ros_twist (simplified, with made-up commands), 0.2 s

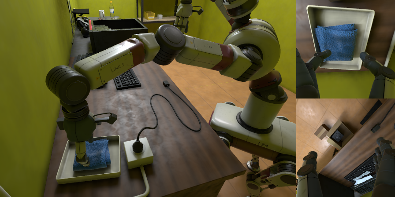R 546 0 256, 0 0 -100, 0 100 0, 126, tips 0 -75 145, 23 74 147, 0 74 147, -23 74 147. L 560 757 76, 2 -2 -100, -58 82 -2, 64, tips 0 42 145, 23 -102 129, 0 -40 147, -23 -101 131. Camera 254 961 504, 37 -72 -58, -88 -47 2

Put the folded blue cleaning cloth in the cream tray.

right_twist: {linear: {x: 0.000, y: 0.000, z: 0.000}, angular: {x: 0.00, y: 0.00, z: 0.00}}
right_gripper: {position: 0.126}
right_thumb: {thumb_x: 0.000, thumb_y: 0.000, thumb_z: 0.000}
right_index: {index_x: 0.000, index_y: 0.000, index_z: 0.000}
right_middle: {middle_x: 0.000, middle_y: 0.000, middle_z: 0.000}
right_ring: {ring_x: 0.000, ring_y: 0.000, ring_z: 0.000}
left_twist: {linear: {x: 0.038, y: -0.054, z: 0.129}, angular: {x: 0.01, y: 0.01, z: 0.00}}
left_gripper: {position: 0.060}
left_thumb: {thumb_x: 0.000, thumb_y: 0.000, thumb_z: 0.000}
left_index: {index_x: 0.000, index_y: 0.000, index_z: 0.000}
left_middle: {middle_x: 0.000, middle_y: 0.005, middle_z: 0.000}
left_ring: {ring_x: 0.000, ring_y: -0.003, ring_z: -0.005}
